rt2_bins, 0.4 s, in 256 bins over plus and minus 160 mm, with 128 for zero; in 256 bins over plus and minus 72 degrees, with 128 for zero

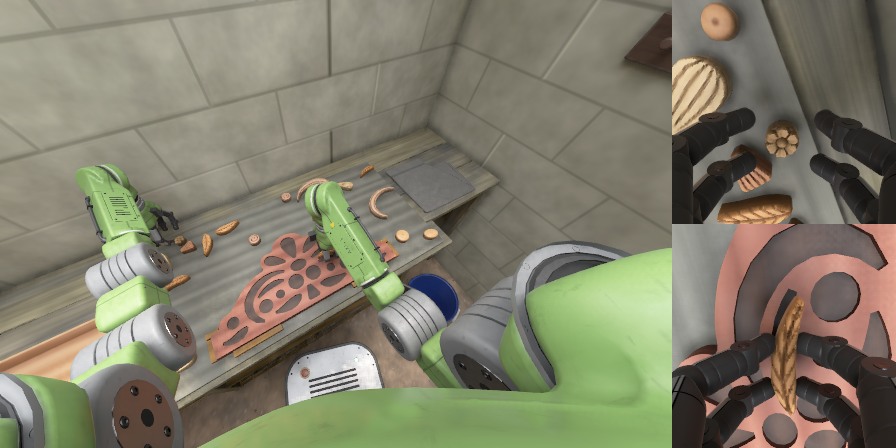R 435 -61 72, 0 0 -100, -99 -16 0, 11, tips 19 -12 146, 18 15 146, -18 14 146, -18 -14 146. L 614 463 67, 0 0 -100, 100 -8 0, 41, tips 18 29 147, 18 -28 146, -18 -28 146, -18 28 146. Base. Camera 103 -13 721, 55 -12 -83, -21 -98 0

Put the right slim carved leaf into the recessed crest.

0 129 128 116 128 128 134 255 128 128 128 128 128 128 128 128 128 128 128 128 127 126 110 128 128 128 172 128 128 128 128 128 128 128 128 128 128 128 128 128 128 128
